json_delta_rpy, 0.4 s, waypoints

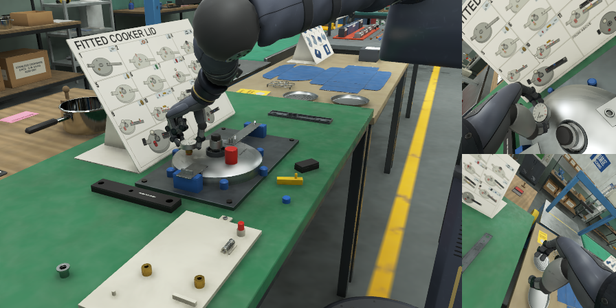R 419 -437 312, 0 0 -100, 100 0 0, 40, tips 15 19 124, 24 75 125, 6 74 125, -10 40 66, -21 39 60. L 504 279 77, 0 0 -100, -99 -11 0, 37, tips 14 -20 124, 24 -72 125, 6 -73 125, -10 -43 56, -22 -42 51. Camera -138 1005 457, 53 -75 -39, -82 -58 -1

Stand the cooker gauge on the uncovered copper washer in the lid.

{"right": {"position": {"x": 0.1, "y": 0.3, "z": 0.0}, "thumb": {"thumb_x": 0.1, "thumb_y": -0.4, "thumb_z": 0.0}, "ring": {"ring_x": -0.1, "ring_y": 0.0, "ring_z": -0.5}, "little": {"little_x": 0.2, "little_y": 0.0, "little_z": 0.0}}, "left": {"position": {"x": -0.7, "y": 0.4, "z": -2.4}, "rotation": {"roll": 0.0, "pitch": 0.3, "yaw": -14.2}, "grip": 0.23, "thumb": {"thumb_x": 2.1, "thumb_y": -16.9, "thumb_z": -3.5}, "index": {"index_x": -1.5, "index_y": 8.6, "index_z": -2.0}, "middle": {"middle_x": -0.2, "middle_y": 7.6, "middle_z": -2.0}, "ring": {"ring_x": -0.1, "ring_y": -0.2, "ring_z": -0.1}, "little": {"little_x": 0.5, "little_y": 0.5, "little_z": 0.4}}}
